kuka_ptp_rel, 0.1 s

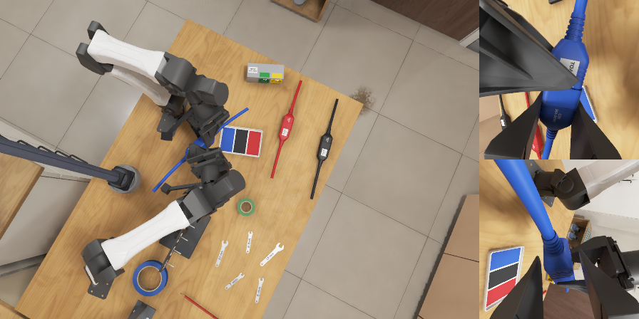R joints 53 30 73 41 36 26, 225 161 1052, -43 76 -48, -46 27 84, 48. L joints 1 -40 127 65 69 69, 239 198 1048, 42 -36 -83, -77 34 -54, 38. Camera 402 66 1916, -5 14 -99, 94 35 0

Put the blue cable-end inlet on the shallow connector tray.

R: PTP_REL {A1 0.00, A2 0.00, A3 0.00, A4 0.00, A5 0.19, A6 0.00}
L: PTP_REL {A1 0.00, A2 0.00, A3 0.00, A4 0.16, A5 0.00, A6 -0.02}
L: GRIP(27.5)
